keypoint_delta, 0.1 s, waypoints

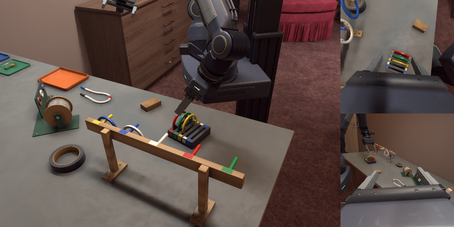R -231 307 1189, -2 11 -99, -93 -36 -2, 110. L 20 448 685, -48 84 23, 44 0 90, 81. Camera 580, -3 58 82, 100 6 0

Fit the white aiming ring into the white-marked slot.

R500500500500500500500500500 L486480504457499471519501453
